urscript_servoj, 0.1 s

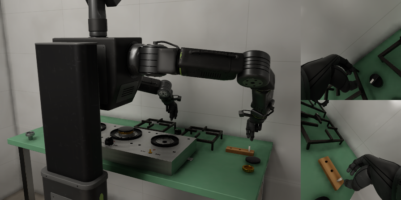R joints 83 78 -117 84 117 -22 -35, 491 -469 83, 0 0 -100, 94 35 0, 18, tips 12 24 104, 20 55 105, 5 55 105, -8 34 56, -18 33 50. L joints 70 5 -95 69 36 -69 83, 596 -48 87, 0 0 -100, -100 -9 0, 24, tips 12 -21 104, 20 -57 106, 5 -57 105, -8 -34 56, -18 -33 50. Torso joints 784. Base. Camera -734 -637 521, 86 47 -22, 48 -88 -1
servoj([1.4505, 1.3659, -2.0355, 1.4601, 2.0483, -0.3912, -0.6181]) # right
rq_move(198) # right
set_thumb([0.012, 0.024, 0.104]) # right
set_index([0.020, 0.055, 0.105]) # right
set_middle([0.005, 0.055, 0.105]) # right
set_ring([-0.008, 0.034, 0.056]) # right
set_little([-0.018, 0.033, 0.050]) # right
servoj([1.2253, 0.0833, -1.6506, 1.2027, 0.6261, -1.2014, 1.4502]) # left
rq_move(179) # left
set_thumb([0.012, -0.021, 0.104]) # left
set_index([0.020, -0.057, 0.106]) # left
set_middle([0.005, -0.057, 0.105]) # left
set_ring([-0.008, -0.034, 0.056]) # left
set_little([-0.018, -0.033, 0.050]) # left
set_torso([0.784])
set_base([0.000, 0.000, 0.0000])

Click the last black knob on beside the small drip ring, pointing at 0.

servoj([1.4495, 1.3649, -2.0358, 1.4583, 2.0476, -0.3896, -0.6184]) # right
set_index([0.020, 0.054, 0.105]) # right
set_ring([-0.009, 0.034, 0.055]) # right
servoj([1.1794, -0.0681, -1.6440, 1.0483, 0.5771, -1.2963, 1.5980]) # left
rq_move(178) # left
set_thumb([0.013, -0.020, 0.104]) # left
set_ring([-0.008, -0.034, 0.055]) # left
set_base([0.000, 0.000, -0.0001])
